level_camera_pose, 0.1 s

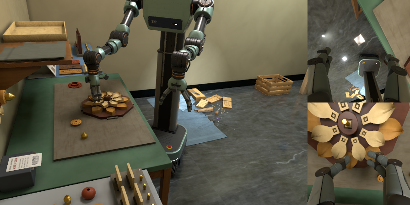R -299 629 1217, 0 100 0, 49 0 -87, 40, tips 0 -29 145, 12 28 147, -12 27 146. L 136 560 1046, 0 100 0, -94 0 33, 126, tips 0 75 145, 12 -74 147, -12 -74 147. Base. Camera 720, 2 47 88, 100 -5 0
R425657554500600500549500413040t500500500i500500500m500500500 L534640511500600500406500533126t500500500i500500500m500500500 B500500500

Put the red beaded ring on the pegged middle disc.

R423657557500600500548500412058t500488500i500512500m500513500
